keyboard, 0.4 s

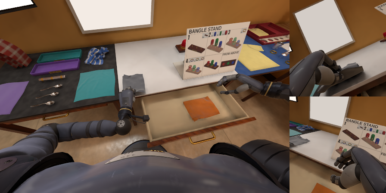R 397 400 301, -56 82 14, -28 -34 90, 25, tips 15 27 125, 21 67 126, 4 67 126, -12 67 122, -28 69 109. L -65 474 327, 15 65 75, 14 73 -67, 0, tips 15 -39 126, 22 -53 127, 4 -52 127, -13 -48 122, -28 -48 109. Base. Head -3 58. Camera 1302, 0 85 53, 100 0 0

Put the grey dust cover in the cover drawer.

L> a4 r43 w11 k12 l2
